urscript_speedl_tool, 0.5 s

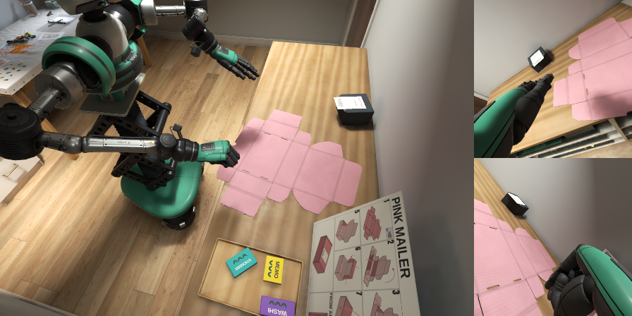R -51 653 489, 46 89 -3, 87 -44 21, 0, tips 21 44 80, 17 48 125, 6 44 74, -10 40 66, -22 39 60. L -61 579 827, 0 100 0, -100 0 7, 28, tips 55 -104 75, 26 -141 101, 5 -153 102, -18 -144 98, -40 -123 85. Base. Camera 1591, -4 79 62, 100 6 0

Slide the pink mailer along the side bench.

speedl(in_tool([-0.006, 0.133, 0.023, -0.26, -0.14, 0.16]), a=5) # right
rq_move(255) # right
set_thumb([0.000, 0.000, 0.000]) # right
set_index([0.000, 0.000, 0.000]) # right
set_middle([0.000, 0.000, 0.000]) # right
set_ring([0.000, 0.000, 0.000]) # right
set_little([0.000, 0.000, 0.000]) # right
speedl(in_tool([0.000, 0.000, 0.000, 0.00, 0.00, 0.00]), a=5) # left
rq_move(181) # left
set_thumb([0.005, 0.001, -0.001]) # left
set_index([0.000, 0.000, 0.000]) # left
set_middle([0.000, 0.000, 0.000]) # left
set_ring([0.000, 0.000, 0.000]) # left
set_little([0.000, 0.000, 0.000]) # left
set_base([0.000, 0.000, 0.000])
